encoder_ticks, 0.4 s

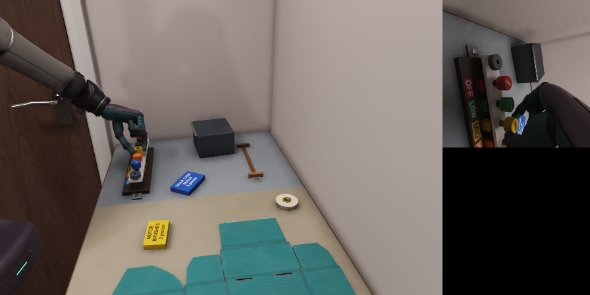R joints -87 33 1 93 -60 59 65, 228 485 70, 41 -39 -82, 68 73 -1, 10, tips 15 28 124, 15 62 125, 7 45 63, -10 42 56, -22 41 52. Torso joints 601. Base. Camera 605 -289 483, -16 88 -45, 99 17 -3
1054,2424,2062,3111,1370,2723,2782,10,15,28,124,15,62,125,7,45,63,-10,42,56,-22,41,52,601,0,0,2048

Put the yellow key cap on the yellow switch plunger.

1053,2433,2060,3116,1364,2715,2795,0,17,54,116,19,39,116,7,46,62,-10,44,56,-22,42,51,601,0,0,2048
